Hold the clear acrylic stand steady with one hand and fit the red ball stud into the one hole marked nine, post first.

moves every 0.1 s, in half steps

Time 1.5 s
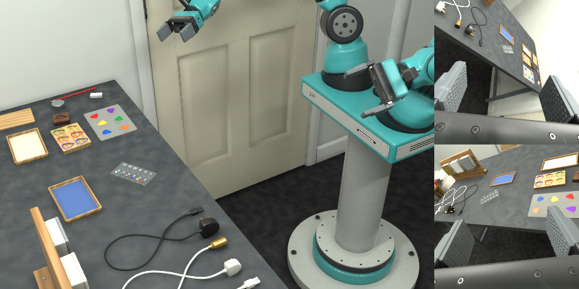C536 R456687651444522420424524560094 L576670530406524476466436569094

hold
R498506486503498500500 L484506501498504499500
R495514464506492502500 L463518502494508498500
R493522440509488502500 L439530502490514497500
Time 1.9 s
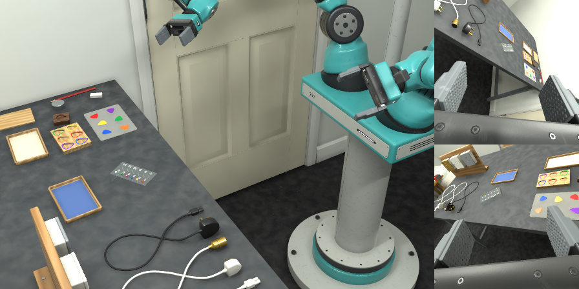C536 R455688647446523419422523558094 L572672530405524478468437571094

R492528424512484501500 L422538504485518496500
R489530414513482502500 L412542507484520495500
R488532413514482501500 L408544506484522495500
R489532412514482501500 L409544504485522496500
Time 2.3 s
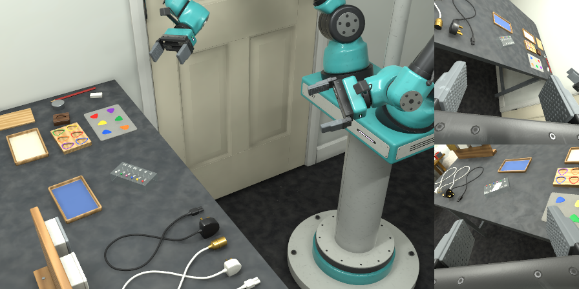C536 R452695627458532415414516548094 L551682532404526491478449583094

R491532413513482502500 L409544504485522496500
R491532413513482502500 L408544506484522495500
R491532413514482501500 L409544504484522495500
R489532412514482501500 L409544504484522495500
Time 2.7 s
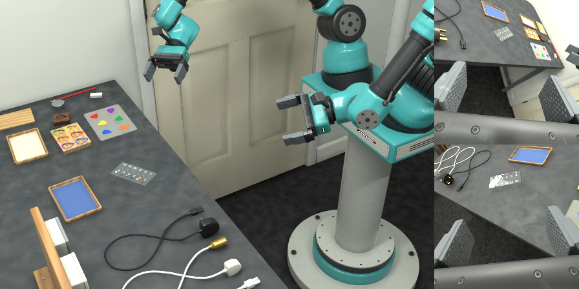C536 R450703607470541414408510537094 L531691532404529504491460591094

R489532414513482502500 L411546505485520494500
R490532417513482502500 L412544504485520494500
R489532414514482501460 L412544504484522495500
R489532412514482501460 L409544504484522495500
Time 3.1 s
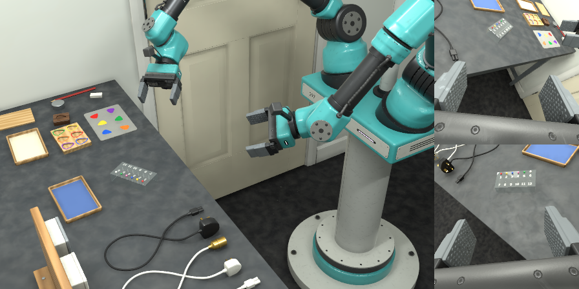C536 R448710588482549415403506524084 L510701533407535515505471596094

R489532414515482504461 L410544503485520496500
R490530417515482504500 L415544503485520496500
R489532414513482502500 L412546504485520494500
R489532414513484502500 L409544504485520494500
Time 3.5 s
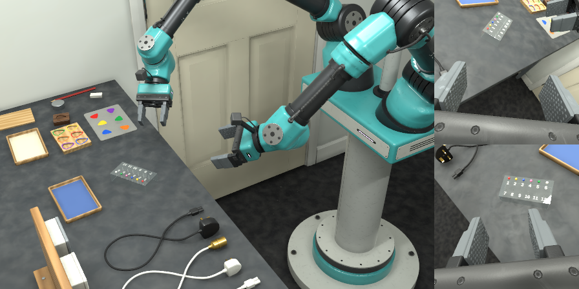C536 R446716572492557418401502512053 L493710534411539524518481596094

R489532414514484501500 L410544503484520495500
R489532412514482501500 L410546503484520495500
R488532416513482502500 L412544504484520495500
R488532416513482502500 L413544502484520495500
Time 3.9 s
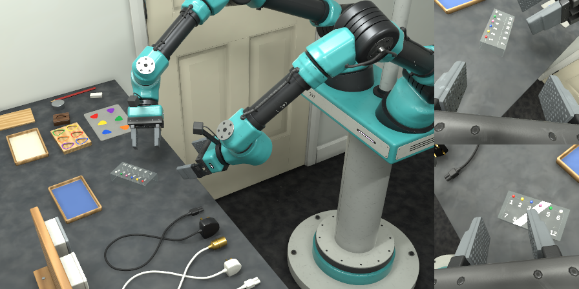C536 R443723553502565424400501498050 L473720535418546533533491594094

R488532416513482502500 L413546502484520495500
R491528428510486503500 L425538504486516495500
R494520448508490503500 L446526502491512496500
R496512469504494501500 L467516500494506498500
